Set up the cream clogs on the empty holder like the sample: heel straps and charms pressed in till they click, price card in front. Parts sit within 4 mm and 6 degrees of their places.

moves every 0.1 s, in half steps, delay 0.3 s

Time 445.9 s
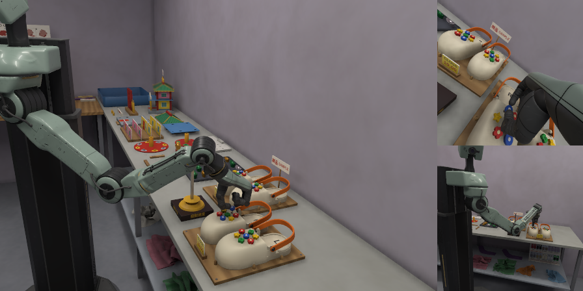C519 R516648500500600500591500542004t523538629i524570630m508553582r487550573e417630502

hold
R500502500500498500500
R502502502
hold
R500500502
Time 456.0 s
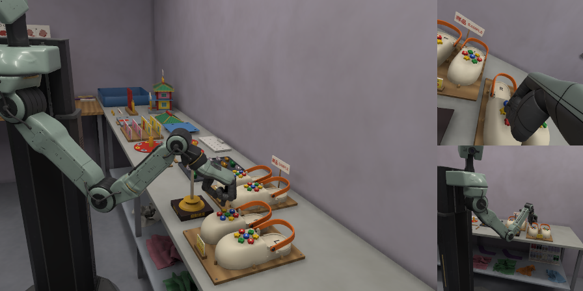C519 R507642501509600500600491503000t527553596i523558649m508552590r486549580e407643509

R500510500
R500506500
R498504500500502500500
R500504500500510500500
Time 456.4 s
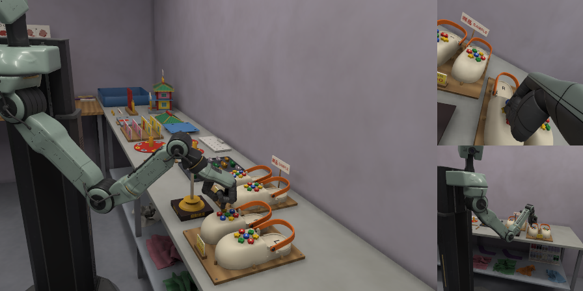C519 R507645501509600500599491505000t527553596i523558649m508552590r486549580e406644508

R500504502500520500500
R500502502500524500500
R500502502500524500500
R500504502500524502500
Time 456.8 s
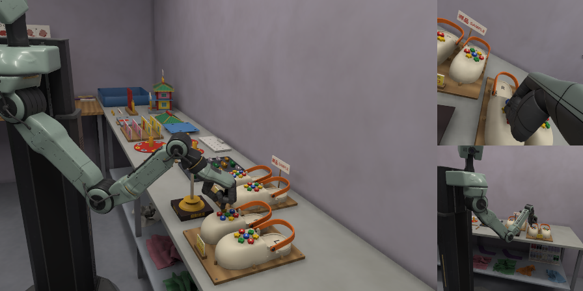C519 R507645501509600500600491497000t527553596i523557649m508552590r486549580e406644510

R500502502500522502500
R502502502500514500500
R502500500
R500488500
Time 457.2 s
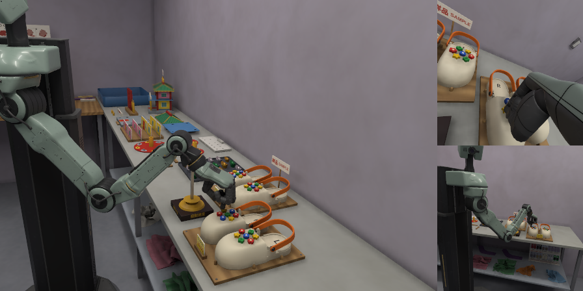C519 R507645501509600498597491479000t527553596i523557649m508552590r486549580e406645513

R500476500i500501500
R500478500
R500490500
Ri500499500
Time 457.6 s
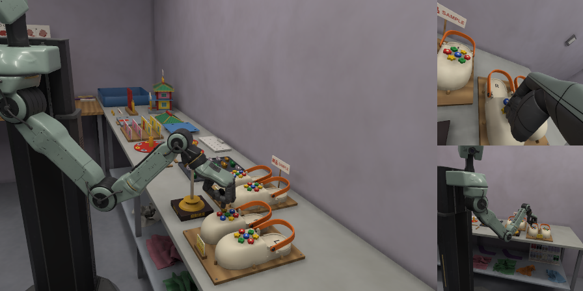C519 R507642502509600498597491477000t527553596i523558649m508552590r486549580e407644514

Ri500500501
Ri500499500
hold
hold
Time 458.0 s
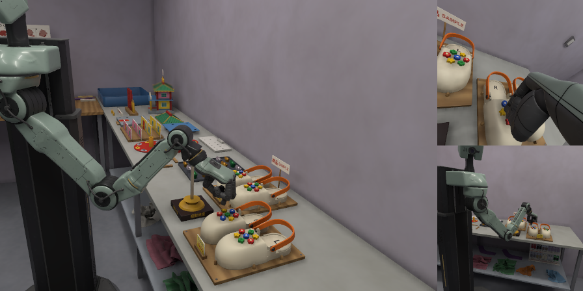C519 R507641502509600498597491477000t527553596i523558649m508552590r486549580e407643513

R498500498500490500500
R499502496500480500500
R500502492500478500500
R499502494500478500500
R499502496500478500500
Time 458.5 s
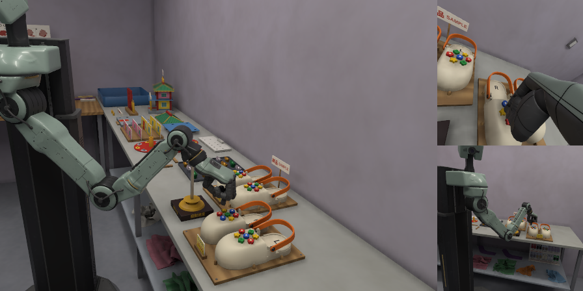C519 R507641501509600498598491485000t527553596i523558649m508552590r486549580e407643512

R499502496500478500500
R499508496500486500500
R498514498
R500514502
